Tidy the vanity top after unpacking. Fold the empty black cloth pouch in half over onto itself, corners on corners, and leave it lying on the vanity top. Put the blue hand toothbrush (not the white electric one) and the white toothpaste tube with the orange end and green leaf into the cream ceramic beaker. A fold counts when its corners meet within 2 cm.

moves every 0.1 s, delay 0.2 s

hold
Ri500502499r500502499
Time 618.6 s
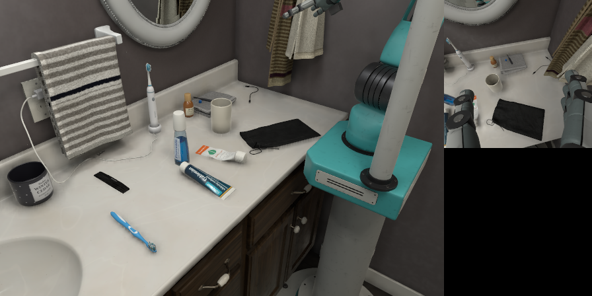C533 R555556513446557562574498567106t500436622i519562623m500562623r481562623

Ri500509496r500509496
Ri500512494r500512494
Ri500520488r500520488
hold
Ri500512491r500512491
hold
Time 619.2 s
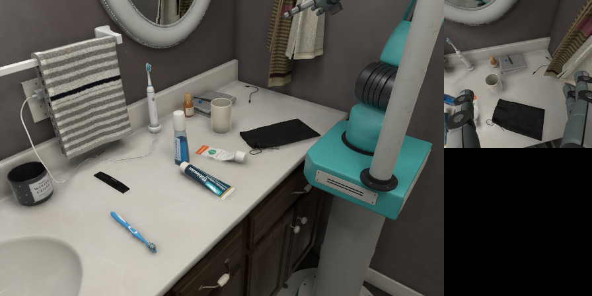C533 R555556513446557562574497567106t500436622i519574618m500562623r481574618

hold
R500501500
R500507502497501498500t500504500m500496500
R500513505494502496500t500507500m500493500
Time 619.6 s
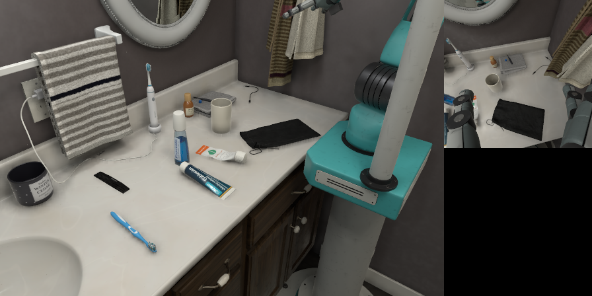C533 R555556513446557562574497567106t500436622i519585609m500562623r481585609

R500517506493502495500t500510500m500490500
R499519506492502495500t500511500m500490500
R500519507492502495500t500510499m500489499
R500519507492502495500t500508499m500489499
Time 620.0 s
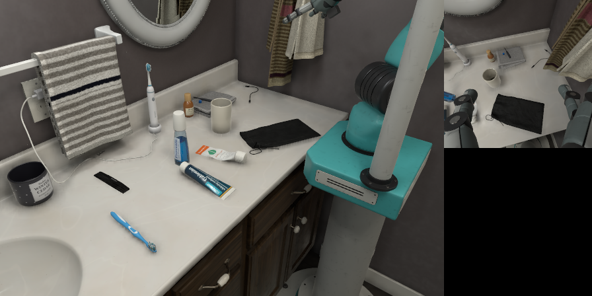C533 R555562515451564559576498565098t500442622i519586609m500555624r481586609

R500523508490503494500t500506500m500489500
R500531511486504491500t500506500m500490500
R499538514483505489500t500506500m500489500
R499545516481506488500t500508500m500488500
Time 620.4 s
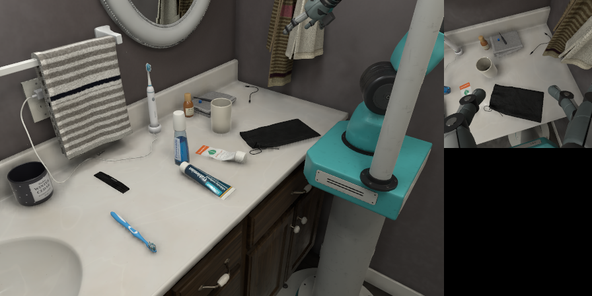C533 R555571518459575552579500562076t500452622i519586609m500543623r481586609

R499549518480506487500t500509500m500488500
R499552519479506486500t500509500m500488500
R499553520478507486500t500508500m500495500
R499551519479507486500t500508500m500495500
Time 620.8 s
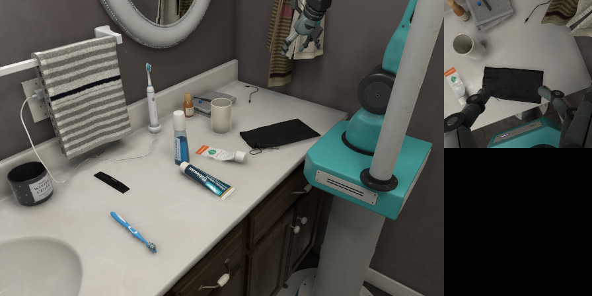C533 R556591524478593531584501555056t500459622i519586609m500530623r481586609

R500548518481506487500t500507500m500496500
R500537514485505490500t500508500
R499526509490503494500t500510500m500498500
R500513504495501497500t500502499m500496499
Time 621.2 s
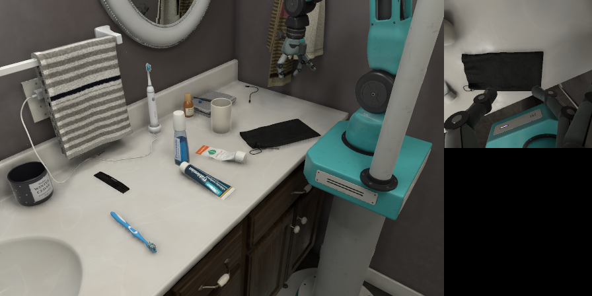C533 R556613532500600501589499546041t500467622i519586609m500523623r481586609

Rt500505499i500498501m500491498r500498501
Ri500500499m500501500r500500499
Rt500502500i500501499m500501501r500501499
R500500500t500504500m500505501
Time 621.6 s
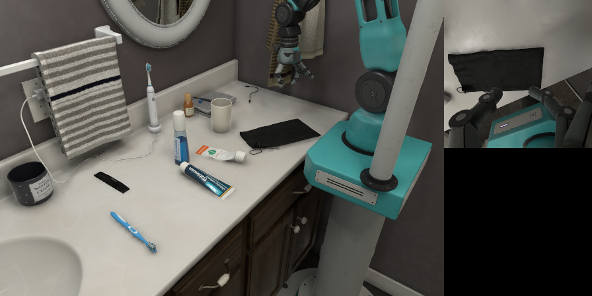C533 R556620534506599491590498543030t500473622i519585609m500518622r481585609

R502504499
R506510498499501499500
R512519495
R518527493498500499500
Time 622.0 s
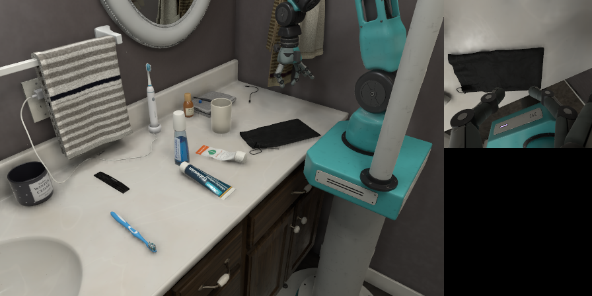C533 R556621534506599491590498544029t500477622i519587608m500520623r481587608

R522534491498500499500
R524538490498500499500
R523539490498500499500
R520538492498500499500
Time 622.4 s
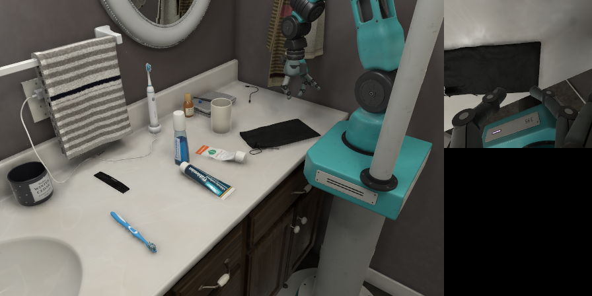C533 R563632531508599489590498543028t500478622i519586608m500521623r481586608

R515535494498500499500
R510532497
R505527499
R502519500
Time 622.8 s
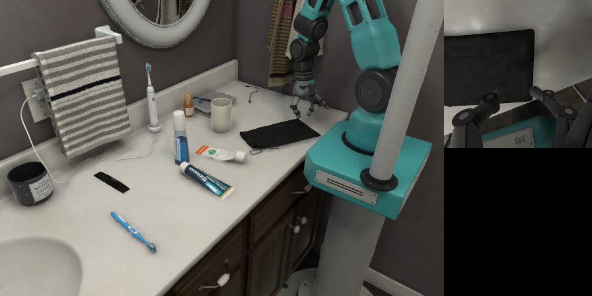C533 R572648527509598485590498543028t500478622i519586608m500521623r481586608

R501511500
R500506500
R500503500
hold
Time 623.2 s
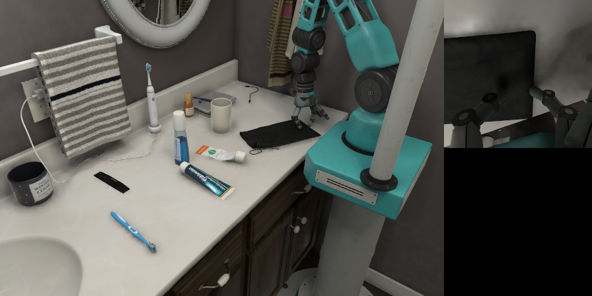C533 R574657527509598485590498543028t500478622i519586608m500521623r481586608

hold
hold
Rt500499501
hold
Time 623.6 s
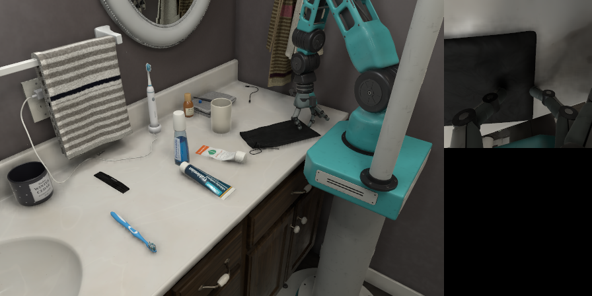C533 R574658527509598485590498543028t500478621i519586608m500521623r481586608

Rt500501501m500498500
R500502500t500505500m500495500
hold
Rt500505500m500495500
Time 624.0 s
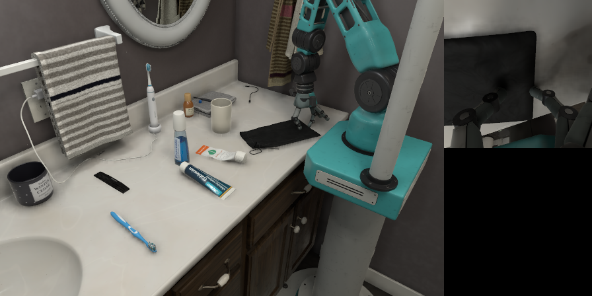C533 R574658527509598485590498543028t500478622i519586608m500521623r481586608

R501503500t500505500m500495500
Rm500495500
Rt500504500m500495500
Rt500504500m500495500
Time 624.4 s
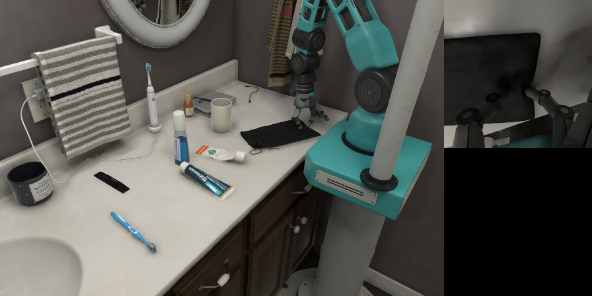C533 R573658527509598485590498543018t500482621i519586608m500515623r481586608

Rm500495500
Rt500503501m500495500
Rt500503501m500495500
Rt500503501m500495500
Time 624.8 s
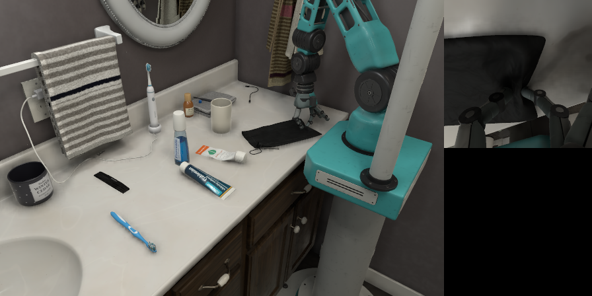C533 R574658527509598485590498543009t500487621i519586608m500510623r481586608

Rt500504501m500494500
Rt500504500m500494500
R500503500t500499500m500494499
R500502500t500503499m500495498
